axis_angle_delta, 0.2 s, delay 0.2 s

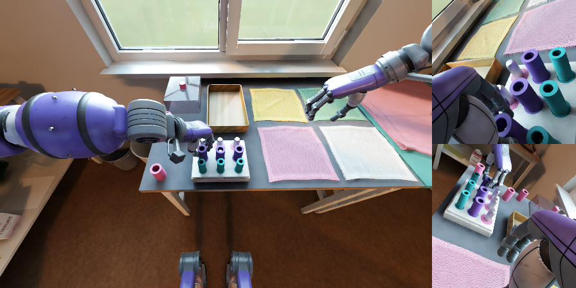R 486 -311 199, 0 0 -100, 20 98 0, 46, tips 15 17 125, 23 77 126, 6 77 125, -10 40 66. L 436 45 95, -1 -1 -100, -70 71 0, 23, tips 14 -27 124, 24 -65 126, 6 -65 125, -11 -43 55. Base. Head 0 55. Camera 182 0 493, 57 0 -82, 0 -100 0

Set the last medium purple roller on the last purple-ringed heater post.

right gripper: 4.5; thumb: 0.0 0.0 0.0; middle: 0.0 -0.1 0.0; ring: 0.0 0.0 0.0
left position: 0.0 0.0 -0.5; rotation: -0.36 -0.92 0.11 0.1; gripper: 0.9; thumb: 0.1 -0.9 -0.2; index: -0.1 0.5 -0.1; middle: 0.0 0.4 -0.1; ring: 0.0 0.0 0.0
base: 0.0 0.0 0.0
head: -0.2 0.0
